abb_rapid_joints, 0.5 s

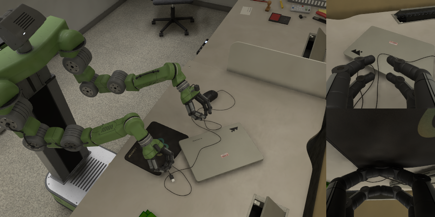R joints -25 11 67 40 6 -97 -30, 699 -18 25, 68 -11 -73, 16 99 0, 0, tips 18 -6 132, 18 5 132, -18 5 132, -18 -5 132. L joints 14 11 84 24 50 -84 86, 746 261 120, 79 -23 -58, -28 -96 0, 20, tips 18 18 146, 18 -18 147, -18 -18 146, -18 19 147. Torso joints 525. Camera 1016 -528 1075, -36 57 -74, 87 48 -5
T_ROB_R: MoveAbsJ [-24.9,11.5,66.7,40.0,6.4,-96.9,-30.2], vmax, fine, tool0;
T_ROB_R: g_MoveTo 0.0;
T_ROB_R: Set_thumb [18.4,-6.1,131.9];
T_ROB_R: Set_index [18.4,5.5,132.1];
T_ROB_R: Set_middle [-18.4,5.4,132.1];
T_ROB_R: Set_ring [-18.4,-5.5,132.4];
T_ROB_L: MoveAbsJ [14.4,11.5,83.8,24.2,50.3,-83.7,85.9], vmax, fine, tool0;
T_ROB_L: g_MoveTo 20.2;
T_ROB_L: Set_thumb [18.4,18.2,146.4];
T_ROB_L: Set_index [18.4,-18.0,146.8];
T_ROB_L: Set_middle [-18.4,-18.4,146.5];
T_ROB_L: Set_ring [-18.4,18.7,147.0];
Set_torso [525.5];

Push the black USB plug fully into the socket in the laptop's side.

T_ROB_R: MoveAbsJ [-26.8,16.0,69.8,36.5,5.8,-107.5,-19.7], vmax, fine, tool0;
T_ROB_R: g_MoveTo 0.4;
T_ROB_R: Set_thumb [18.4,0.1,127.7];
T_ROB_R: Set_index [18.4,-4.1,126.4];
T_ROB_R: Set_middle [-18.4,-4.1,126.5];
T_ROB_R: Set_ring [-18.4,4.1,126.7];
T_ROB_L: g_MoveTo 20.6;
T_ROB_L: Set_index [18.4,-18.5,146.1];
T_ROB_L: Set_middle [-18.4,-18.5,146.1];
T_ROB_L: Set_ring [-18.4,19.0,147.0];
